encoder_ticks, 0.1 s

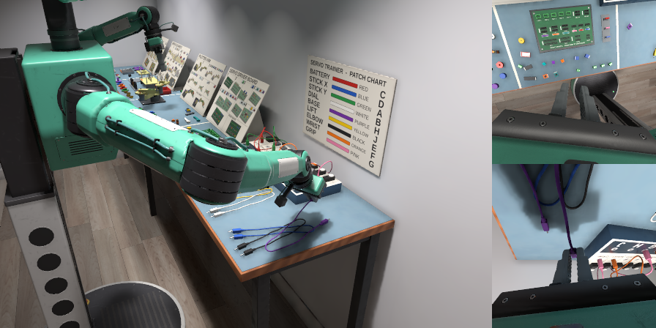R joints 81 69 -104 103 -110 32 18, 636 -375 78, 56 27 -78, -44 90 0, 10. L joints 123 88 -99 126 -70 95 -157, 410 395 344, 13 -21 -97, -33 -93 15, 19. Torso joints 694. Base. Camera 26 -1152 669, 40 80 -44, 90 -44 0
2972,2838,870,3225,791,2414,2251,10,3452,3047,925,3476,1251,3131,258,19,694,0,0,2048

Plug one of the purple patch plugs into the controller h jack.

3026,2795,868,3163,1032,2537,1933,0,3451,3047,925,3476,1252,3132,258,19,694,0,0,2048
